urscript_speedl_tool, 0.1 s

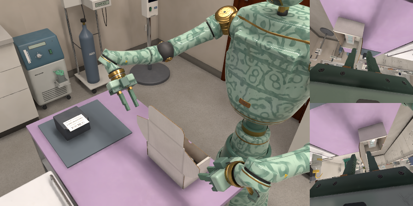R -98 716 882, 42 70 -57, 80 0 60, 30. L 156 720 550, -45 70 56, -77 1 -63, 30. Base. Camera 911, 0 62 78, 100 1 0

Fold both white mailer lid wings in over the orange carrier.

speedl(in_tool([-0.017, -0.014, 0.118, -0.05, 0.00, -0.03]), a=5) # right
rq_move(185) # right
speedl(in_tool([0.003, -0.013, 0.135, 0.00, 0.00, 0.00]), a=5) # left
rq_move(186) # left
set_base([0.000, 0.000, 0.00])
